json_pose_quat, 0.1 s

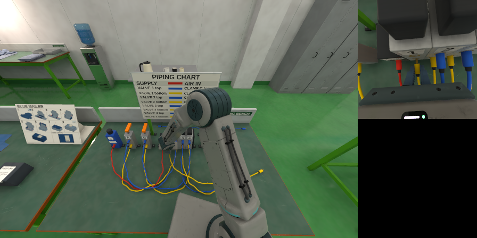R 424 358 58, 40 11 -91, 26 -96 0, 13. Base. Camera 3 173 764, 70 20 -69, 27 -96 0
{"arm": {"position": [0.424, 0.358, 0.058], "rotation": [0.028, -0.969, -0.129, -0.208], "gripper": 0.013}, "base": [0.000, 0.000, 0.000]}

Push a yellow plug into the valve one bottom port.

{"arm": {"position": [0.430, 0.360, 0.056], "gripper": 0.000}}
